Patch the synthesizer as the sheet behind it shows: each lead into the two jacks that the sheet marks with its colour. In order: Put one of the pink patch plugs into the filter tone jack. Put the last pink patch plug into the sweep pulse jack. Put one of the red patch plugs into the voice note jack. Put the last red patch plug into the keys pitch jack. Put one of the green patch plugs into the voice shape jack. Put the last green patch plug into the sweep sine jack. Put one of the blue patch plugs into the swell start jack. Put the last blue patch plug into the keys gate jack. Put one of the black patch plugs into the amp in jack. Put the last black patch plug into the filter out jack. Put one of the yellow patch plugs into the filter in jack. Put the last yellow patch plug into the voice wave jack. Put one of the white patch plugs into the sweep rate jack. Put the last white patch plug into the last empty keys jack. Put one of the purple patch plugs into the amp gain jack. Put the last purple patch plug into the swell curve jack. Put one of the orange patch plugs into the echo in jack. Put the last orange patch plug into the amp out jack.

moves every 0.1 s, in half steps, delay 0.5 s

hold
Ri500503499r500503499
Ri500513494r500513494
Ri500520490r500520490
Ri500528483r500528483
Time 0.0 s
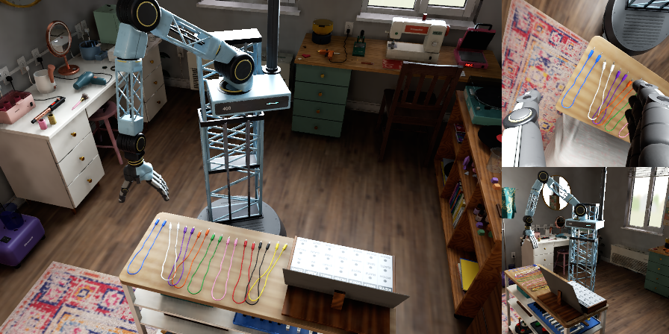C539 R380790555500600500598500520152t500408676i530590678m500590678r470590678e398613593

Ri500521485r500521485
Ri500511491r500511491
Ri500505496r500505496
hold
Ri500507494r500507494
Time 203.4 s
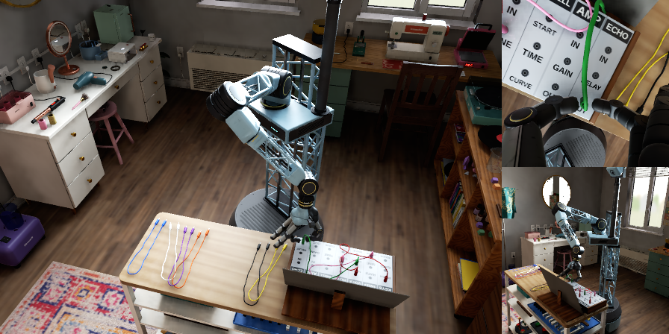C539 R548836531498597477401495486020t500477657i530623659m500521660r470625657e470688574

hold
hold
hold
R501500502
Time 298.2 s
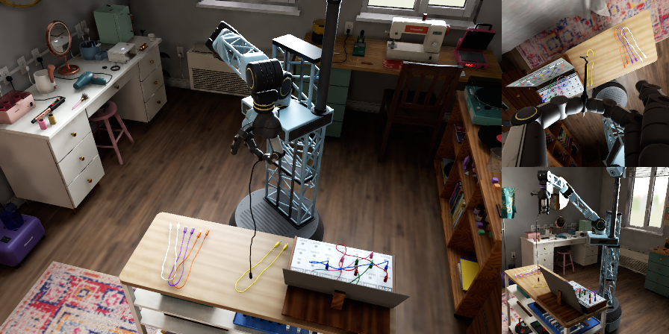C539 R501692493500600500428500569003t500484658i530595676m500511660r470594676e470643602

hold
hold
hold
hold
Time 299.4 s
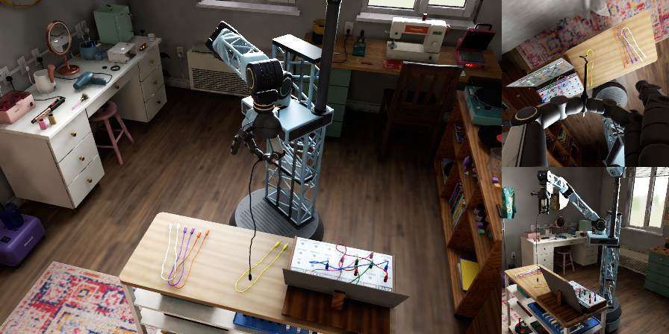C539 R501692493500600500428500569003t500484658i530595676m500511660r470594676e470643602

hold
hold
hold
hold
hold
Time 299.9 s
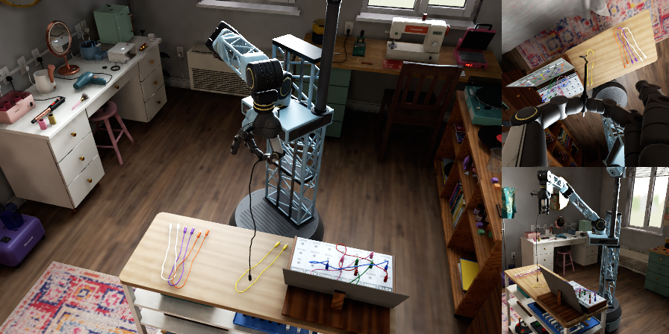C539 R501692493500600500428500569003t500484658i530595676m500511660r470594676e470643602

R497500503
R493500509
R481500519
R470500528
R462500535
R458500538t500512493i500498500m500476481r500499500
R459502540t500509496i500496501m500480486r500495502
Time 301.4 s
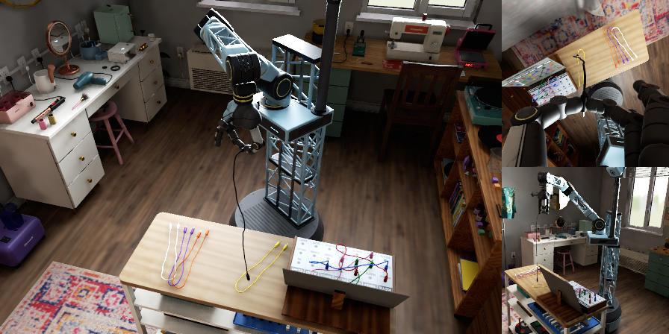C539 R485693508500600500428500569004t500484658i530591677m500510660r470591677e457637620

R463522534e484492540
R475546524
R489570517
R509590507500498500500
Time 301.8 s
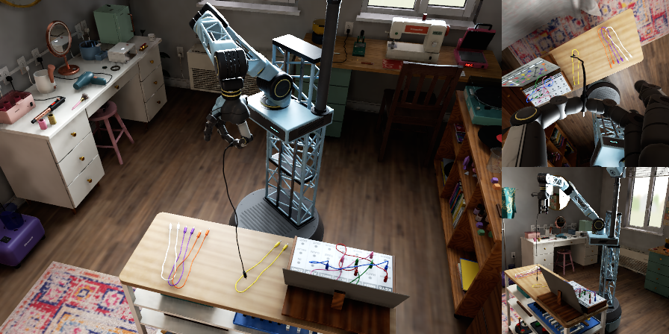C539 R477693516500600500428500569004t500484658i530593676m500510660r470594676e453635627

R527596505500494500500t500508497i500501500m500484488
R546590505500484500500t500509495m500481486
R555582506500474500500t500511494m500479484
R557578505500468500500t500513493m500477482
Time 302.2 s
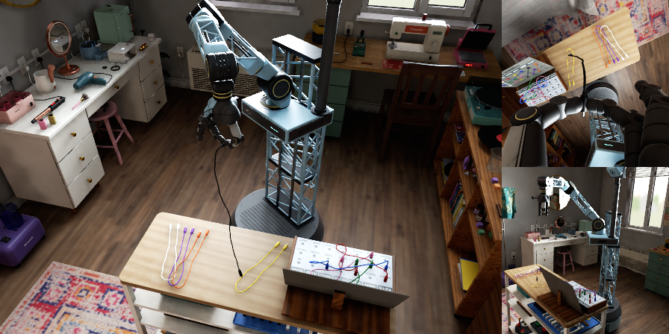C539 R470701522500600500428500569004t500484658i530593676m500510660r470594676e449634635

R553572506499468498500t500515492m500475480
R534546505499480498500t500516491m500472478
R511514502
hold
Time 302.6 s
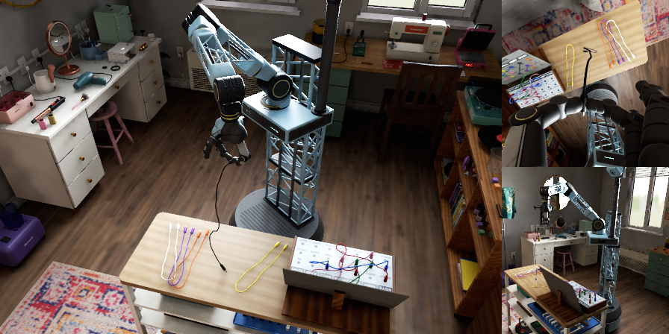C539 R477720523500600500422500563004t500484658i530595676m500510660r470594676e445638634

Rt500513493i500498501m500476481r500499501
Rt500510495i500495502m500481485r500496502
Rt500507497i500496502m500485489
Ri500499500r500499500
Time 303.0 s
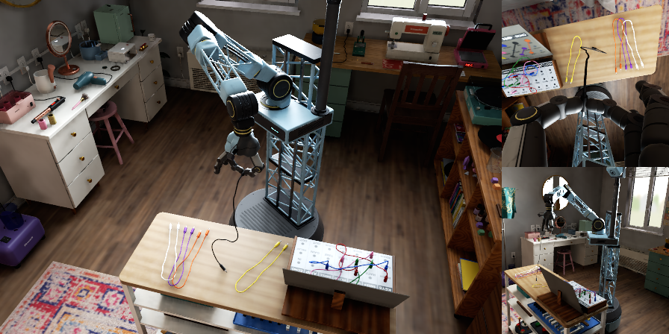C539 R486733524500600500412500548003t500484658i530594676m500510660r470594676e443643629

R500498500i500502499r500502499
hold
hold
hold
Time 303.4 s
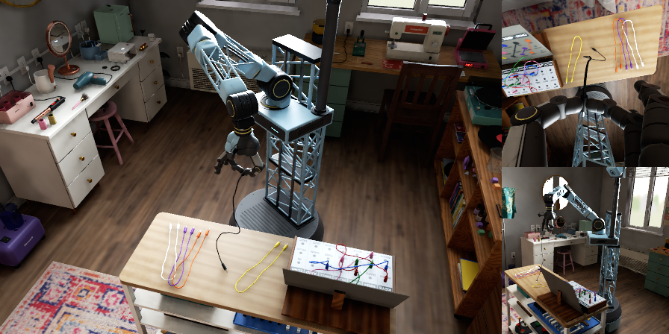C539 R486733524501600500412500548003t500484658i530592677m500510660r470592678e443643629

R524532502500484500500i500502499r500502499
R548564504498470501500
R559582504499464503500m500484488
R558578509497464503500t500509495m500481486
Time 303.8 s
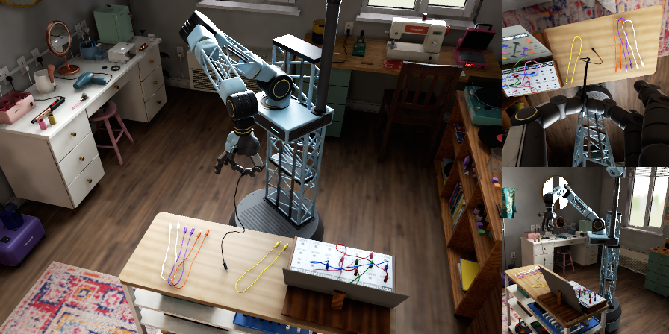C539 R486732524501600500412501548004t500484658i530592677m500510660r470593677e443643629

R559576511486464509500t500511494m500479484
R558576509475466513500t500513493m500477482
R555570510466470517500t500515492m500474480
R548564510461474516500t500516490m500472477
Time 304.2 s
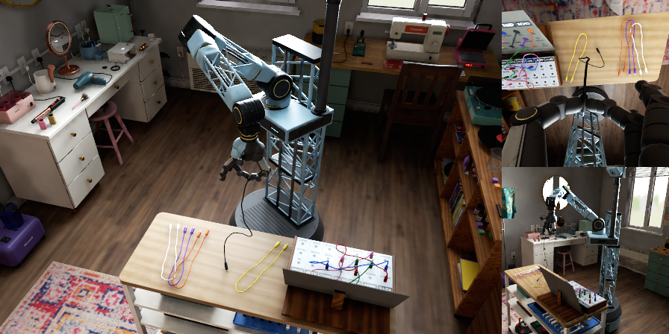C539 R493741524500600500406500535004t500484658i530594676m500510660r470594676e442646626

R543556512462480512500e542458504
R538546512467486508500e547458500
R533540509470490504500t500516491e538474493
R528540507472490504500
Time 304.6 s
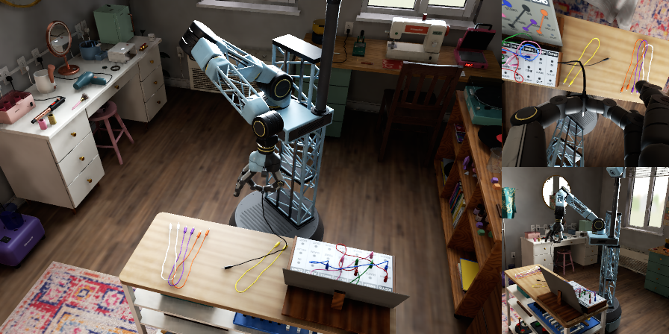C539 R506760526492598484401493508003t500484658i530594676m500510660r470594676e444648620

R528542507471494502500
R531544508472498499500
R532544508471500497500
R530544506470502498500
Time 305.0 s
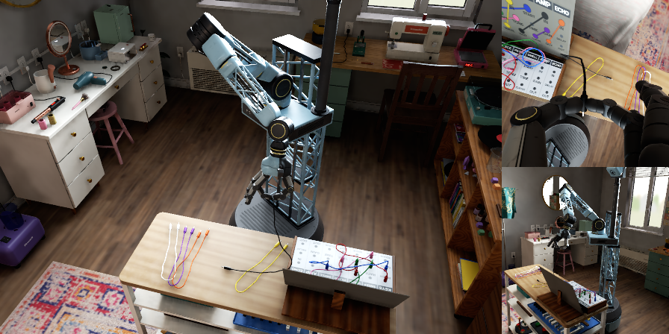C539 R513770527488592462401487499003t500484658i530594676m500510660r470594676e451642620

R532546506467502497500
R536550506466500495500
R536552506466500495500
R536554506466500493500
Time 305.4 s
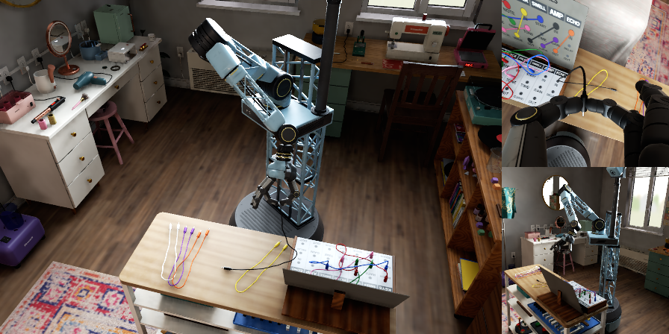C539 R520779528489582444401485498003t500484658i530594676m500510660r470594676e453645614

R536554506465498491500
R536556506465496491500
R536556506463494492500
R538560506462492490500
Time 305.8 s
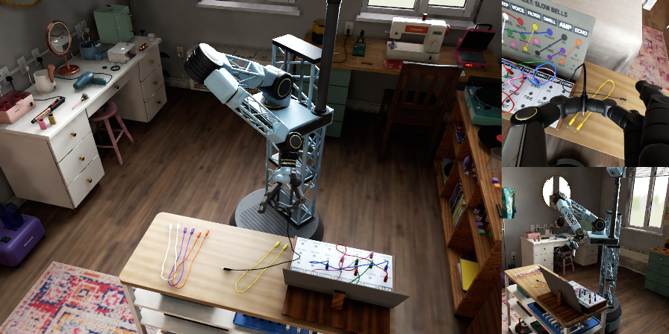C539 R528790529491565424401488502003t500484658i530594676m500510660r470594676e448670597

R536562506462492490500
R536564506461490491500
R538568506459486491500
R531570504459486491500
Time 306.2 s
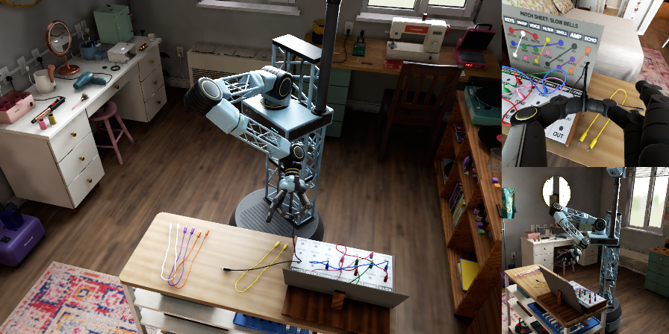C539 R535800530496547412400494501003t500484658i530594676m500510660r470594676e447691587

R518570504464486494500
R510564503475490496500
R503556501t500515492m500473479r500499500
R500544500496498499500t500512494i500497501m500478483r500497501
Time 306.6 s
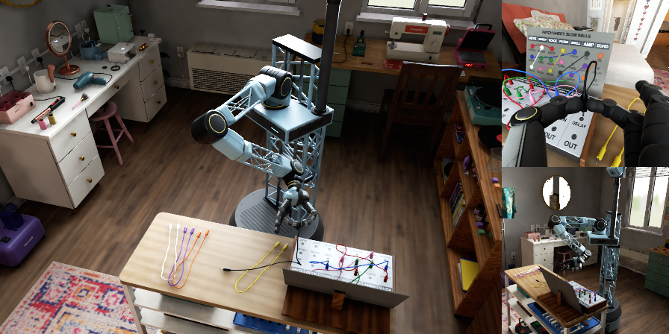C539 R544812531506521402400501494003t500484658i530594676m500510660r470594676e452720578

R500526500t500508496i500495502m500483487r500495502
R500512500t500506497i500497502m500485489r500498501
Ri500501500r500501500
hold
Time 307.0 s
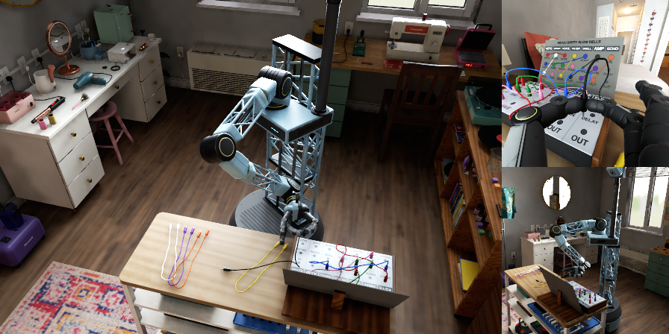C539 R548826531515499401401504485003t500484658i530594676m500510660r470594676e459743574

hold
R499504503503500501500
R498508505503500503500i500502499r500501499
R496510506504500505500
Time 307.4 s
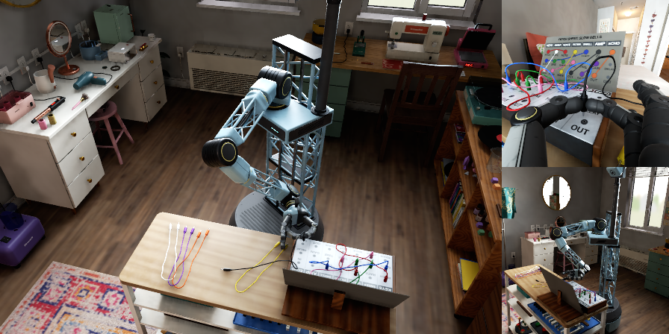C539 R548831531515498401401504485003t500484658i530591678m500510660r470591678e461749575

R498510505504500505500
R500508500
R502506495
R502504493
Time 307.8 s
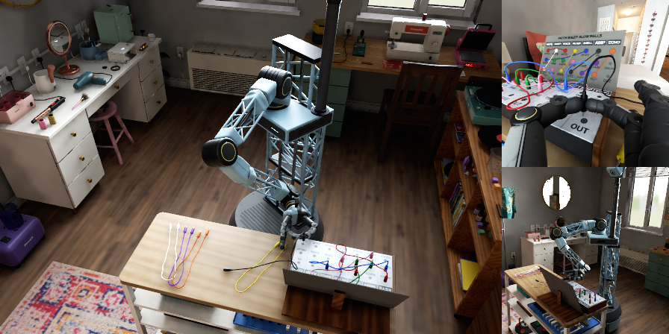C539 R548832532515499401401503485003t500484658i530593677m500510660r470593677e461749575

R500504494
hold
R500502500
R501504502
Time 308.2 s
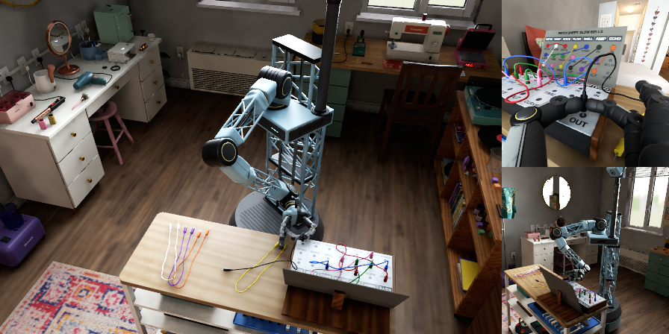C539 R548833532515501401401501485003t500484658i530594676m500510660r470594676e461749575

R501504502
R499504503
R498506501
R500508500t500509496m500483487r500501500
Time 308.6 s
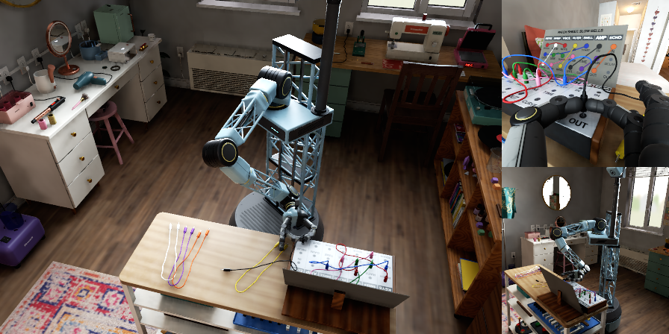C539 R548834531515501401401501485004t500483658i530594676m500510660r470594676e461749575

R500506500t500511495m500480485
R500504500t500512494m500478483
Rt500514493m500476481
Rt500515491m500474478
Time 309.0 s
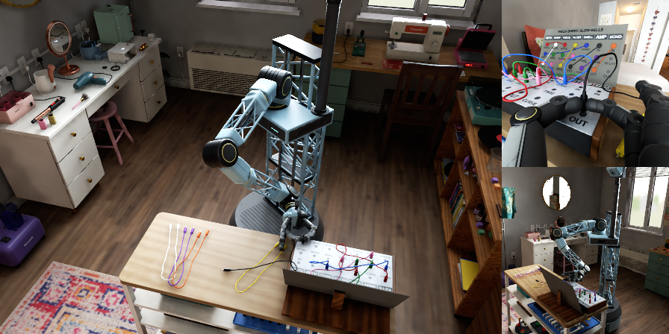C539 R548835531515501401401501485004t500483658i530594676m500510660r470594676e461750575

R500500500t500516490m500472477
hold
Rt500516491
Rt500514492m500474480r500499501
Rt500511494i500498501m500478484r500497501
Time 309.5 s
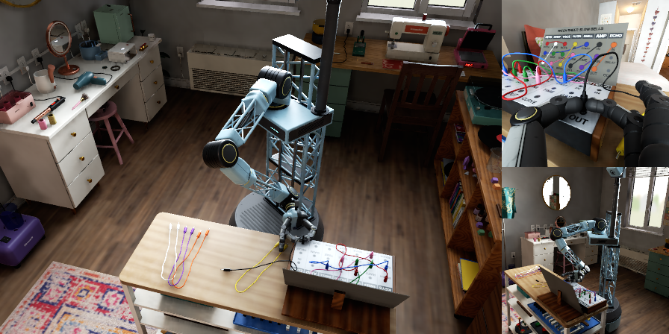C539 R548836531515501401401501485003t500484658i530594676m500510660r470595676e462751575

Rt500508496i500496502m500483488r500495502
Rt500507497i500497501m500485489r500498501
Rt500505498i500499500m500488492
Rt500502499i500502499m500496497
Rt500499500m500501500r500501499
hold
Rt500499500m500501500
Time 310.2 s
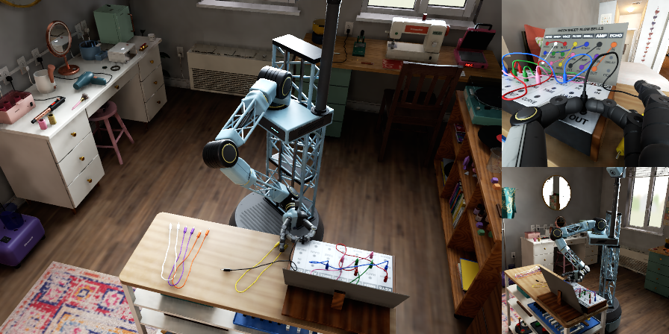C539 R548836531515501401401501485003t500484658i530592677m500510660r470592677e462751575

Rt500499500m500501500
Rt500496500m500503500
Rt500492500i500511495m500508500r500511495
Ri500520489m500508500r500520489
Rt500497500i500520489
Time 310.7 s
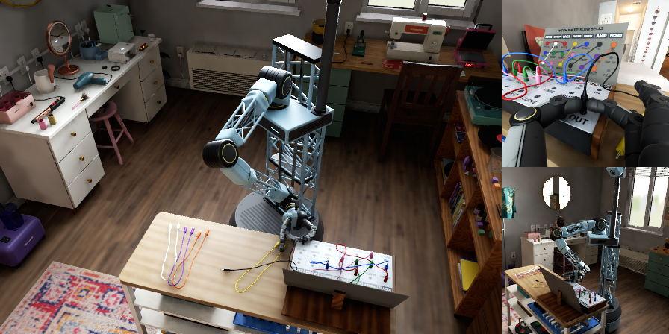C539 R548836531515501401401501485006t500482659i530593677m500512660r470592677e462751575

Rt500501500i500518488r500516490
Ri500513490r500511492
Ri500509493r500510493
R498500501504500501500r500507494
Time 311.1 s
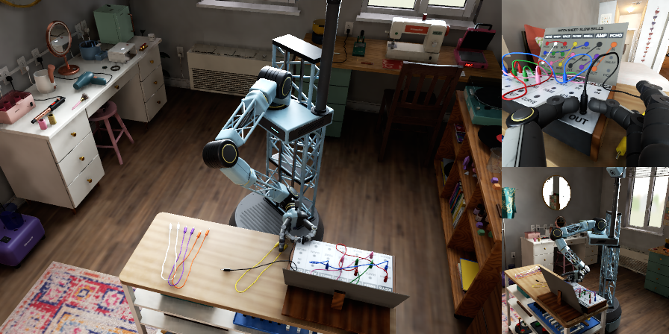C539 R548836531515501401401501485018t500476658i530603672m500518660r470603672e462751575

R500498500509502501500
R500498500520502503500i500501499r500501499
R501498497532500506500r500505496e488438496
R499496498541500507500r500505496
